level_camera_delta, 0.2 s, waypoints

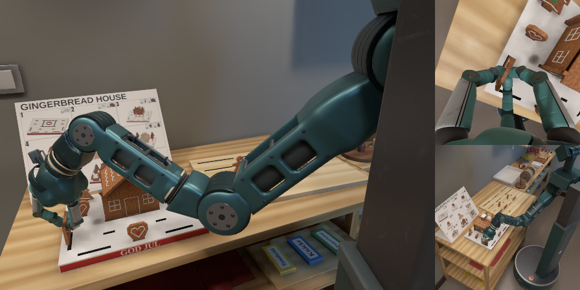R -330 371 536, -19 94 29, 93 7 37, 5, tips 0 -14 152, 8 4 151, -8 5 150. Base. Camera 448, -1 36 93, 100 2 0

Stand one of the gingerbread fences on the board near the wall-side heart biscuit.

R501503500500499500495t500513493i494490494m502493498 B500500500
